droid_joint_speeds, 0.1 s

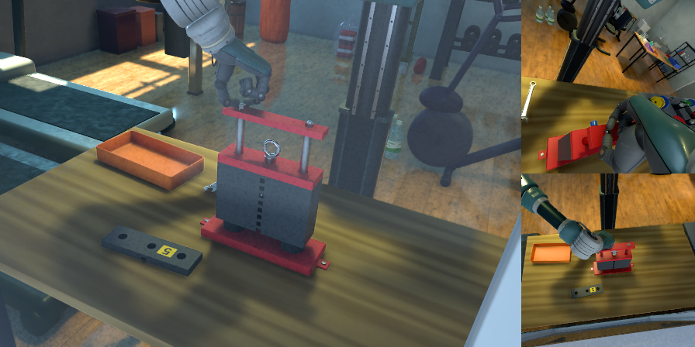R joints 89 40 -107 85 -52 79 74, 478 -112 1077, 1 1 -100, -78 62 0, 2, tips 17 35 106, 19 58 108, 7 44 66, -10 40 59, -21 40 54. Torso joints 879. Base. Camera 1184 240 1395, -80 -35 -49, -44 90 7

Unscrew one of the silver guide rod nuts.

[0.03, -0.53, -0.04, -0.21, -0.50, 0.95, -1.54, 1.00, 0.000, 0.000, 0.000, 0.000, 0.000, 0.000, 0.000, 0.000, -0.014, 0.000, 0.000, 0.000, -0.002, 0.007, -0.011, -0.008, 0.000, 0.000, 0.00]
